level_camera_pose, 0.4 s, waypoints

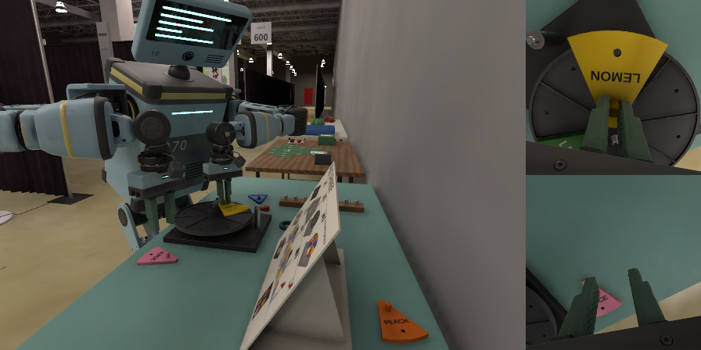R -223 266 575, 0 100 0, -53 0 -85, 32. L -120 313 833, 3 100 -4, -85 0 -52, 11. Base. Camera 433, 0 27 96, 100 0 0
R444567394500600500447500415032 L470578458503600496415500448011 B500500500

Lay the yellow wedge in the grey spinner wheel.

L466586457502600496408501461000
